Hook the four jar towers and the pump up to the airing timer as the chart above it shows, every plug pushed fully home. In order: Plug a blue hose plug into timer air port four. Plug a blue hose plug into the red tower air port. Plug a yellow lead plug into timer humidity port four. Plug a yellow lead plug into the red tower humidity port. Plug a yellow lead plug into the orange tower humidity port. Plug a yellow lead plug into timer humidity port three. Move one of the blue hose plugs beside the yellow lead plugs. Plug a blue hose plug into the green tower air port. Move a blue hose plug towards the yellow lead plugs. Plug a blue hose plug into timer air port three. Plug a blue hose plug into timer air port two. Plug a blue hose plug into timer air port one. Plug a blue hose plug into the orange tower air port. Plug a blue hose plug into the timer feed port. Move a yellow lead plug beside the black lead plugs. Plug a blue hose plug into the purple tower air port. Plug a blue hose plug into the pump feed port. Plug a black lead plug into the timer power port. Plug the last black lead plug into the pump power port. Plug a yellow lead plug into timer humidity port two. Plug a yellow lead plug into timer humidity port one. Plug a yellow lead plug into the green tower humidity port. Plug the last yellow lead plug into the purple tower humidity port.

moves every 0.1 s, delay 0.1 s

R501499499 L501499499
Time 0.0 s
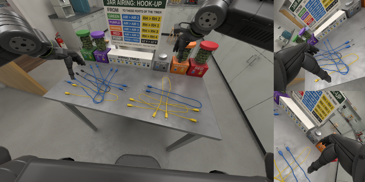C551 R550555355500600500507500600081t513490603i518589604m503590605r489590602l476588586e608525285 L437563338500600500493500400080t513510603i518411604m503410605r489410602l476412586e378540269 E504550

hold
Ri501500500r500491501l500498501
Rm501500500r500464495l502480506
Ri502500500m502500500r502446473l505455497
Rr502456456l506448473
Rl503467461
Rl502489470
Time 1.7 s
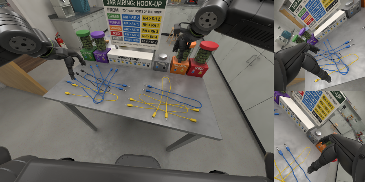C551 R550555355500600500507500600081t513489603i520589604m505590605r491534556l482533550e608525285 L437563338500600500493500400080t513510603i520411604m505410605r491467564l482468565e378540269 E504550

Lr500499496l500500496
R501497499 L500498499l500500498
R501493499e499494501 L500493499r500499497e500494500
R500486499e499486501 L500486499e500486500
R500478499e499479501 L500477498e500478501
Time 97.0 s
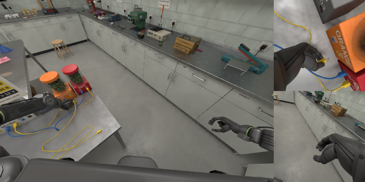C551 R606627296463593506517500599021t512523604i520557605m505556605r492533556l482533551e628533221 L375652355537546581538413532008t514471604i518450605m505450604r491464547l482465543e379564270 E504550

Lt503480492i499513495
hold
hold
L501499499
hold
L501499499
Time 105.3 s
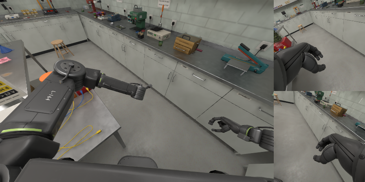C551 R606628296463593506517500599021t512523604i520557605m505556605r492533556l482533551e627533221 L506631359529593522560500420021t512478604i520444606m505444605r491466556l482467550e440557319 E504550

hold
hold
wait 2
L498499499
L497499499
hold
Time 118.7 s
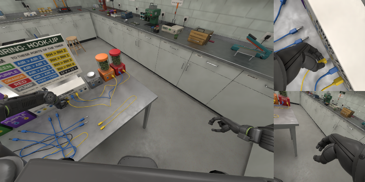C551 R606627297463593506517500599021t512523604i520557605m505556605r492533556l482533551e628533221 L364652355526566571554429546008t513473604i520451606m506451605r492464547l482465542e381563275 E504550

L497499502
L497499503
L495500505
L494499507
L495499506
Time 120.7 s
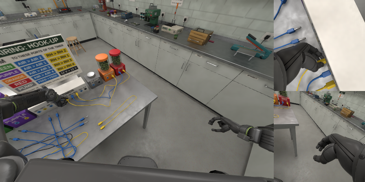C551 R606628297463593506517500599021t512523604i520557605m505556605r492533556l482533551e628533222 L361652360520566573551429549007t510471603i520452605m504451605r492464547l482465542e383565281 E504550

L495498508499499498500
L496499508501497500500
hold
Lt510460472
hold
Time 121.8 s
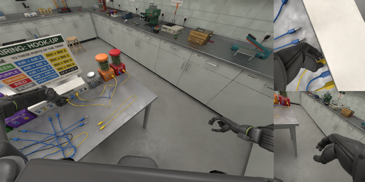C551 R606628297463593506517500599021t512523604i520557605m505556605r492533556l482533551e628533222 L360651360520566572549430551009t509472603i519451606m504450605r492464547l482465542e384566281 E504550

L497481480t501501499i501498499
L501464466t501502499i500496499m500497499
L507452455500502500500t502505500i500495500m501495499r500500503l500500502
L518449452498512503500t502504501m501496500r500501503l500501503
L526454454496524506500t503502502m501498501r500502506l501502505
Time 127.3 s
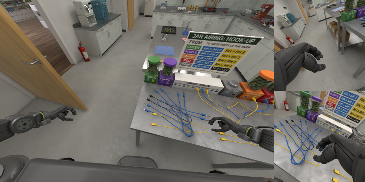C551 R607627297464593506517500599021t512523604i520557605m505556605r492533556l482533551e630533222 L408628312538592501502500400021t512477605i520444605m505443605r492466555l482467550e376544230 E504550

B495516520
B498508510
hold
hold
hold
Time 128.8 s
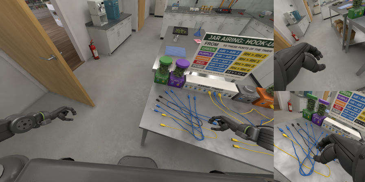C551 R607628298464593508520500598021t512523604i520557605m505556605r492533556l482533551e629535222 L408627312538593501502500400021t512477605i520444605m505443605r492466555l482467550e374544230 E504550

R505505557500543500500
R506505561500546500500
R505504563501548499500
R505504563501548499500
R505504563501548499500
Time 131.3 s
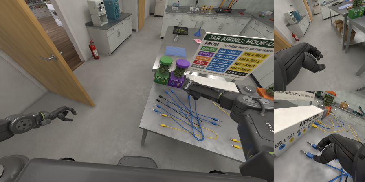C551 R615650367510593536596501473021t512523604i520557605m505556605r492533556l482533551e602574292 L408627312538593501502500400021t512477605i520444605m505443605r492466555l482467550e375544230 E504550

R503527508t500502500i500498500m500498500
R503518505t500504500i500496500m500496500
R502510502m500496500
Rt500504500i500496500m500496500
Rt500503500i500496500m500497501
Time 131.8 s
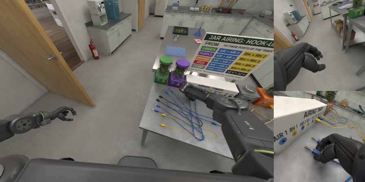C551 R617659370510593535596500471015t512526604i520553605m505553604r492533556l482533551e593581296 L408627312538593501502500400021t512477605i520444605m505443605r492466555l482467550e375544230 E504550

Rt500504500i500496500m500497501
Rt500499500i500495500m500501501
Rt501510497i499496499m500497499r500500499l500500499
Rt503521491i499492496m499492496r500500498l501500498
Rt504529486i498488494m499488494r500500497
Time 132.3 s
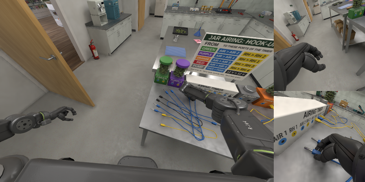C551 R617659371511593536596500471011t512526605i520550606m506551605r492533555l482532550e592582296 L408627312538593501502500400021t512477605i520444605m505443605r492466555l482467550e375544230 E504550

Rt504527487i498487494l501501498
Rt503526488m499488495r500500498l501500498
Rr500500498
Rr500500498l500500498
R499500499
R499490498500499500500r500500498l500500498
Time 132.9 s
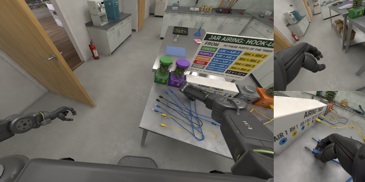C551 R617659370511593536596500471008t512529604i520550605m505551604r492533551l483533546e592582296 L408627312538593501502500400021t512477605i520444605m505443605r492466555l482467550e375544230 E504550

R496477497500497500500
R487463493500490500500t503522490i498488495m500489495r500500498l500500498e535471488
R474455486500482500500t503519492i498490496m500491496r500501498e543465481
R462453479500474501500t503522491i498488496m500489496l500501499e546463475
R454454475500469501500t504524489i497487495m499488495l500501499e541467473
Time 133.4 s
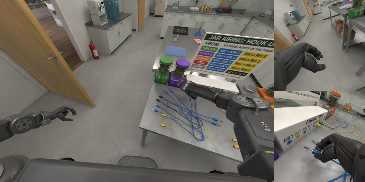C551 R613650369508593536598500479009t512529604i520550605m506551604r492533549l482533544e601575293 L408627312538593501502500400021t512477605i520444605m505443605r492466555l482467550e375544229 E504550

R448458473500466501500t504525488i497486494m499487494r499501499e535471473
R444464472500464500500l500501499e527476477
R441471472500463500500
R438477471500463501500
R437484469500463501500r500501500
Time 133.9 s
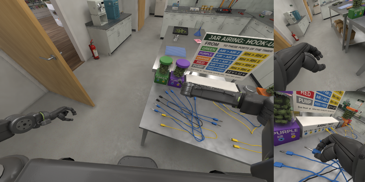C551 R590634359490593536596499528008t513529604i518550605m506550605r491535547l482535543e614564283 L408627312538593501502500400021t512477605i520444605m505443605r492466555l482467550e375544230 E504550

R437490466499462501500
R440501462499461500500e508497490
R444510458500461500500
R449520455500461501500
R454528452500462501500
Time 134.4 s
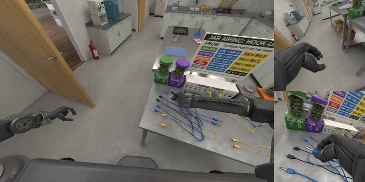C551 R566633345474593526570499572008t513529604i518550605m506550605r491536547l482535543e618562279 L408627312538593501502500400021t512477605i520444605m505443605r492466555l482467550e375544230 E504550

R459534451499463501500
R463538450500466501500e501517492
R469542454500471501500
R475544459500476501500
R484543471499484501500
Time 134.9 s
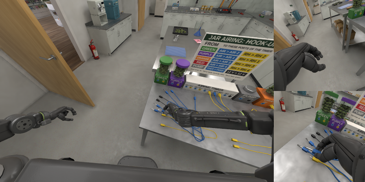C551 R550647327465593512531499595008t513529604i518550605m506550605r491536547l482535543e619568275 L408627312538593501502500400021t512477605i520444605m505443605r492466555l482467550e375544230 E504550

R492537482
R497525491
R499514496
Rt502522491i500488495m498488494r500501499
Rt501517494i500491497m498491496
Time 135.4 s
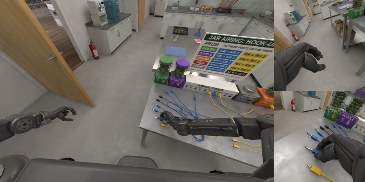C551 R547658322463593508521500598008t513529604i518550605m506550605r491536547l482535543e617576275 L408627312538593501502500400021t512477605i520444605m505443605r492466555l482467550e375544230 E504550

hold
Rt502518493
hold
Rt501511496i499495498m500494497 L505499500
Rt500502500i500499500m500499500 L516500501
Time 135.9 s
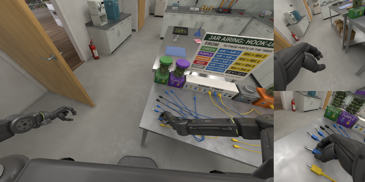C551 R547659322463593507521500598009t512529604i520550605m505550605r491536547l482535543e617576275 L408627312538593501502500400021t512477605i520444605m505443605r492466555l482467550e375544230 E504550

Rt500499500i500501500m500501500 L533502503
Rt500499500i500502500m500502500 L552503505
R503495499t500499500i500502500m500502500 L567503508500499500500
R507483498t500498500i500503500m500502500e507487496 L577503511
R511467497t500496500i500503500m500504500e514476490 L581502513
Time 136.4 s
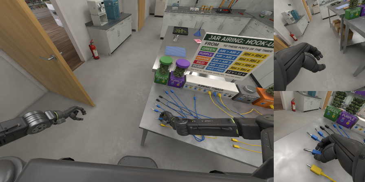C551 R547658322463593508521500598014t511526604i520552605m505553605r491536547l482535543e617576275 L425629314538593499501499400021t512477605i520444605m505443605r492466555l482467550e374550234 E504550

R514447497e520466482 L583502513
R520435494t501498500m500502500e526458470 L584501512502499500500
R535434487500499500500i500501500m500499500r500500501l500499502 L583502511
R550444478m500499500r500498505l500499504 L578501509501498500500
R566461471500498500500i500501500r500499504 L566501507
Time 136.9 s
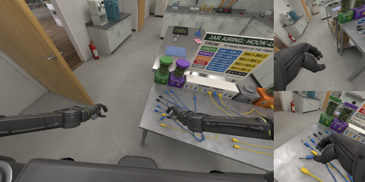C551 R555637319464593508521500598020t512523604i520555605m505556605r492536547l482534543e625563266 L457630319537593500502500400021t512477605i520444605m505444605r492466555l482467550e377557264 E504550

R576476466r500498506 L550501504
R582487464500497501500m500501500l501499503 L530500501
R583492463r500499504e496485405 L514500500
R582493463501498501500l501499502
R578493467l500500502
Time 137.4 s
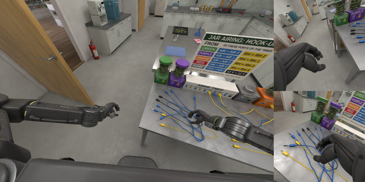C551 R585630306462593505518502598021t512522604i520556605m505556605r492534555l482533548e631555226 L472631321537593501504500400021t512477605i520444605m505444605r492466555l482467550e387562287 E504550

R568493473501499499500e491464469
R552494481
R532496489
R515497494
hold
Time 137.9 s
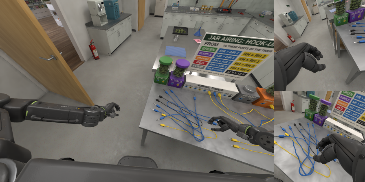C551 R607628297463593506517501599021t512522604i520556605m505556605r492534555l482533550e628544212 L472631321537593501504500400021t512477605i520444605m505444605r492466555l482467550e387562287 E504550

hold
hold
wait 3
R499499499501500500500 L498500499
R498499499
hold
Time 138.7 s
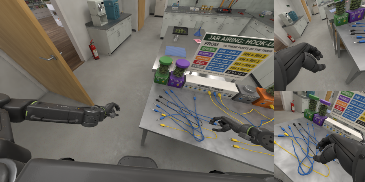C551 R608628297463593506516500599021t512522604i520556605m505556605r492534555l482533550e627544212 L472631321537593501504500400021t512477605i520444605m505444605r492466555l482467550e387562287 E504550

hold
L499499499
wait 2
B500499499
B502494495
B504485489
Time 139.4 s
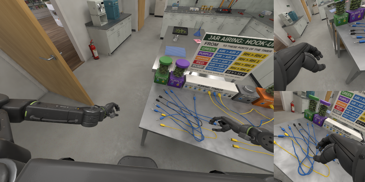C551 R607628297463593506516500599021t512522604i520556605m505556605r492534555l482533550e628544212 L472631321537593501504500400021t512477605i520444605m505444605r492466555l482467550e387562287 E504550

R502501499 B507476483
B509467477
B511459471
B512452466
B514447461
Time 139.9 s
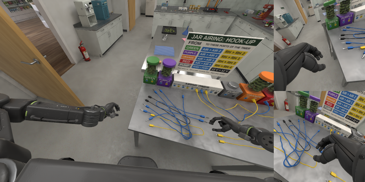C551 R608628297463593506517500599021t512522604i520556605m505556605r492534555l482533550e626544212 L472631321537593501504500400021t512477605i520444605m505444605r492466555l482467550e385562285 E504550

B515441457
B516437454
B516434453
B517433451
B517432451
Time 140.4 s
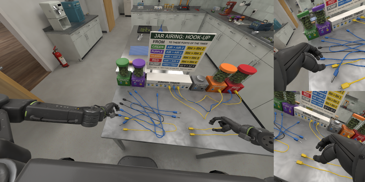C551 R607628297463593506516500599021t512522604i520556605m505556605r492534555l482533550e624544212 L472631321537593501504500400021t512477605i520444605m505444605r492466555l482467550e383562284 E504550

B516433452
B516436454
B515440456
B514444459
B513449463
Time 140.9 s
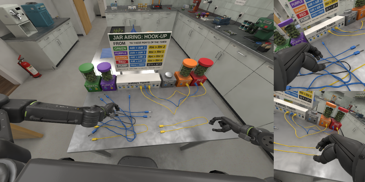C551 R607628297463593506516500599021t512522604i520556605m505556605r492534555l482533550e624544212 L472631320537593501504500400021t512477605i520444605m505444605r492466555l482467550e382562284 E504550

B512456468
B510464474
B507473480
B505482487
B503490493
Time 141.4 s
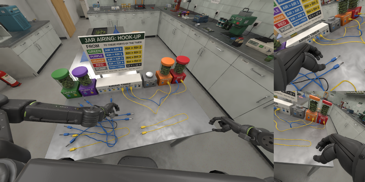C551 R607628297462592506516500599021t512522604i520556605m505556605r492534555l482533550e625544211 L471631320537593501504500400021t512477605i520444605m505444605r492466555l482467550e384562285 E504550

hold
hold
hold
hold
hold
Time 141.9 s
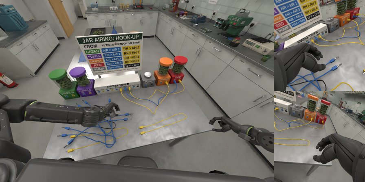C551 R607628297463593506516500599021t512522604i520556605m505556605r492534555l482533550e628544211 L472631321537593501504500400021t512477605i520444605m505444605r492466555l482467550e387562287 E504550

L502512500
L504525500
L506536500
L508538500
L507529499
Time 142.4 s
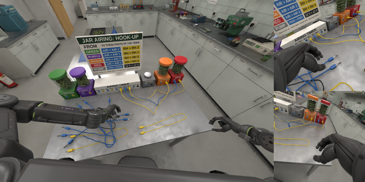C551 R607628297463593506516500599021t512522604i520556605m505556605r492534555l482533550e627544212 L473639321537593501504500400021t512477605i520444605m505444605r492466555l482467550e389565289 E504550

hold
hold
L500501499
hold
hold
L505510499500497503500e512506512
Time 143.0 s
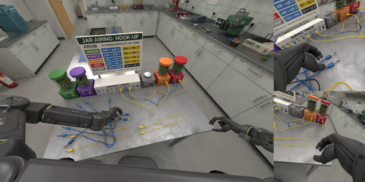C551 R607628297463593506516500599021t512522604i520556605m505556605r492534555l482533550e627544212 L475645321537593501504500400021t512477605i520444605m505444605r492466555l482467550e392570291 E504550

L511520499500495506500e523515520
L516529499500494508500e532523524
L517532499500494507500e533526521
L514531499500496505500e528524514
L510527499t500496500i500503500m500503500e521519509
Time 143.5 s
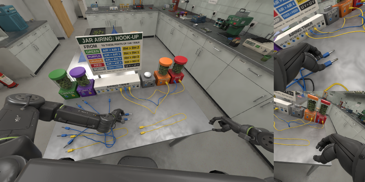C551 R607628297463593506516500599021t512522604i520556605m505556605r492534555l482533550e627544211 L479652321531595503509500400021t512477605i520444605m505444605r492466555l482467550e400576297 E504550

L505518499t500494500i500505500m500505500
L502510499i500505500m500506500
Lt500495500i500505500m500506500
Lt500499500i500506500m500505500
Lt501492498i500503499m500503499
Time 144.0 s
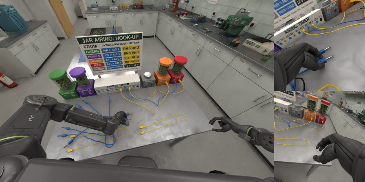C551 R607628297463593506516500599021t512522604i520556605m505556605r492534555l482533550e627544211 L481659321528596504511500401011t512473605i520449606m505449605r492466555l482467550e405581299 E504550

Lt502481492i499507496m499507496r500500498l500500498
Lt504470486i498511494m499511493
Lt504471485i497514494m499513493r500500497
Lt503473487l500500498
Lr500500498
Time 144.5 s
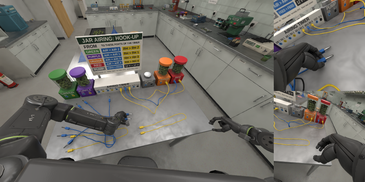C551 R607628297463593506516500599021t512522604i520556605m505556605r492534555l482533550e627544211 L481659321528596504511500401008t513470604i520449605m505449604r492466553l482467548e405581299 E504550

Lr500500498l501500498
L499498498r500500498l501499498
L499488499
L496475500500499500500r499500498l500500498
L486459507500493498500t502481492i499511496m500510496r499500498l500500498
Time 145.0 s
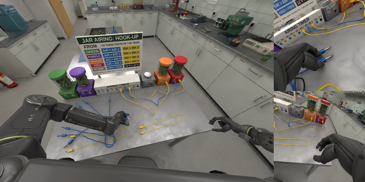C551 R607628297463593506516500599021t512522604i520556605m505556605r492534555l482533550e627544211 L481658321528596503511500401008t513470604i519449605m505449604r492466550l483466545e405581299 E504550

L474448514501486497500m500509496e473469490
L461442522501480495500t502479491i499512496m500511496r500499498l500499499e468464483
L452440527502475495500t503476489i498514495m499512494e465462478
L445441529502471495500t503473487i498515494m499514493l500499499
L439445529502469495500r500499499
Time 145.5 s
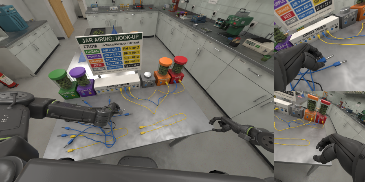C551 R607628297463593506516500599021t512522604i520556605m505556605r492534555l482533550e627544211 L470637329531594511533500405008t513470604i520449605m505449605r492465547l482465543e395569295 E504550

L433452527502467497500
L427460525502466498500r500499500
L422468522501465499500e478480466
L419474520501464500500
L416482517500464500500
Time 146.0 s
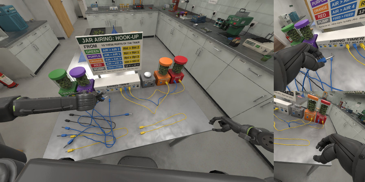C551 R607628297463593506516500599021t512522604i520556605m505556605r492534555l482533550e627544211 L443620340527593526570500429008t512470604i521450605m506449605r492464547l482465542e383559281 E504550

L415490513500464500500e486488473
L413500508500465500500e489491475
L413508504500466501500
L413515500500468501500
L414521497500469501500
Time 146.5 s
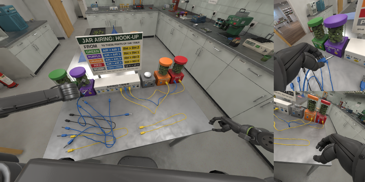C551 R607628297463593506516500599021t512522604i520556605m505556605r492534555l482533550e628544212 L409619345513593535595499468008t512470604i521450605m506449605r492464547l482465542e378555270 E504550

L416527495500471501500
L418533493500473501500
L421539493500476501500t504473487
L425545494501478501500
L437554499501483501500e509513524
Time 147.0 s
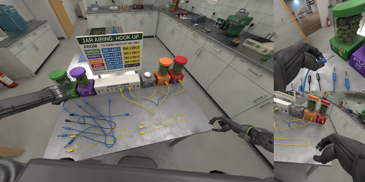C551 R607628297463593506516500599021t512522604i520556605m505556605r492534555l482533550e628544212 L377631344499593537600499504008t512470604i521450605m506449605r492464547l482465542e376556266 E504550

L452559506501487501500
L469550516
L482535522
L491519519
hold
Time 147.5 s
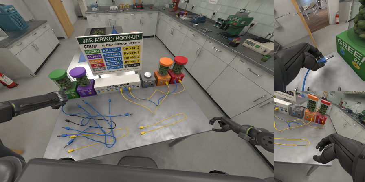C551 R608628297463593506516500599021t512522604i520556605m505556605r492534555l482533550e628544211 L362650349494593537598499518008t513470604i521450605m506449605r492464547l482465542e382563276 E504550

hold
Lt505476489i497513495m498512494
Lt504481492i497511496m498510495
Lm499510496
hold
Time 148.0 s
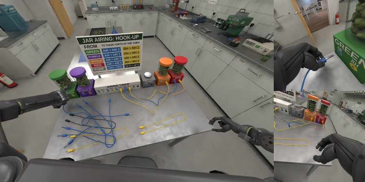C551 R607628297463593506516500599021t512522604i520556605m505556605r492534555l482533550e628544212 L361651351493593537598500519008t513471604i521449605m505450605r492464547l482465542e383564280 E504550

Lm500509496
hold
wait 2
L499500503499502500500
L498501506498504500500
L498501509498504500500
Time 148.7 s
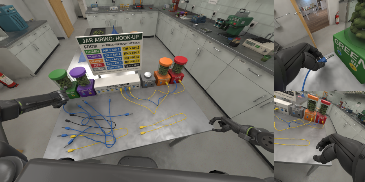C551 R607628297463593506516500599021t512522604i520556605m505556605r492534555l482533550e628544212 L361651351494593537598500518008t514471604i520449605m505450605r492464547l482465542e384565280 E504550

L498500510
L498500508t501481492
hold
L500500502
hold
